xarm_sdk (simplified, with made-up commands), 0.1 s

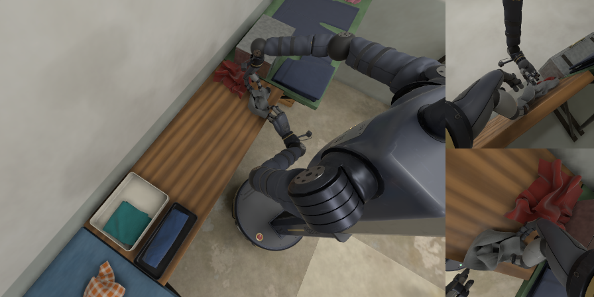R 558 -149 50, -65 -15 -74, 73 16 -67, 43, tips 15 18 124, 24 77 125, 6 76 125, -10 41 65, -21 39 60. L 408 -121 41, 87 -7 -49, -49 3 -87, 40, tips 15 -21 124, 24 -75 125, 6 -75 125, -10 -40 66, -22 -39 59. Base. Camera 155 435 876, 27 -28 -92, -60 -80 7
right.set_servo_cartesian([557.8, -148.7, 50.0, -138.0, 0.1, 102.6])
right.set_gripper_position(383)
right.move_thumb(15.1, 18.3, 124.2)
right.move_index(23.8, 76.5, 125.4)
right.move_middle(6.5, 76.4, 125.1)
right.move_ring(-9.8, 40.6, 65.5)
right.move_little(-21.4, 38.7, 59.5)
left.set_servo_cartesian([408.1, -121.2, 41.1, -119.6, -0.2, -94.3])
left.set_gripper_position(352)
left.move_thumb(15.1, -20.6, 124.2)
left.move_index(23.8, -75.2, 125.3)
left.move_middle(5.8, -75.4, 125.0)
left.move_ring(-10.0, -39.9, 65.6)
left.move_little(-21.6, -38.9, 59.5)
base.move(0.0, 0.0, 0.0)

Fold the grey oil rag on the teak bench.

right.set_servo_cartesian([555.7, -148.9, 51.8, -137.9, 0.1, 102.5])
right.set_gripper_position(347)
right.move_thumb(15.1, 21.3, 124.2)
right.move_index(23.9, 75.1, 125.7)
right.move_middle(6.5, 74.4, 125.0)
right.move_ring(-9.9, 40.7, 65.5)
right.move_little(-21.1, 38.4, 59.6)
left.set_servo_cartesian([416.1, -122.7, 38.3, -118.5, 0.0, -94.3])
left.set_gripper_position(350)
left.move_thumb(15.1, -19.6, 124.2)
left.move_index(23.8, -74.8, 125.3)
left.move_middle(5.9, -75.1, 125.1)
left.move_little(-21.4, -38.9, 59.7)
